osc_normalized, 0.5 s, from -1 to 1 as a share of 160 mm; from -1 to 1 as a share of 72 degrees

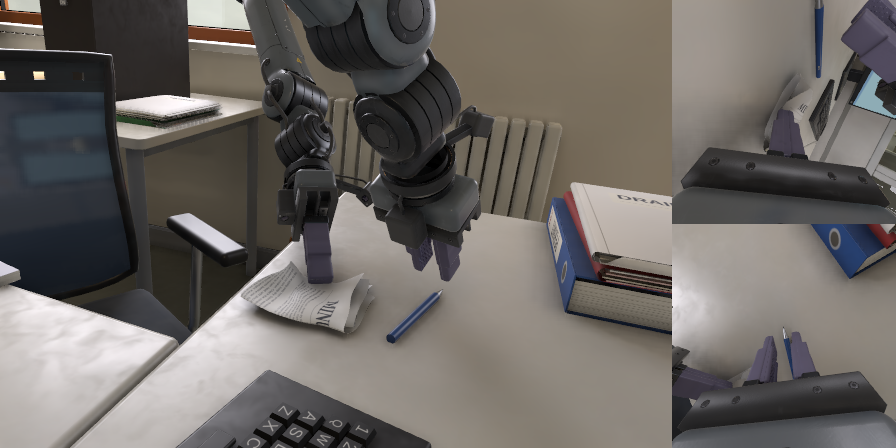R 635 -28 56, 24 47 -85, 88 -47 -2, 23. L 503 -20 16, 30 -78 -56, 20 -52 83, 0. Base. Camera 599 -557 291, -14 92 -36, 98 18 7

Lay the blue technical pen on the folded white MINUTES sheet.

[0.066, 0.115, -0.134, 0.029, -0.013, 0.051, 0.51, 0.000, 0.000, 0.000, 0.000, 0.000, 0.000, 1.00, 0.000, 0.000, 0.000]
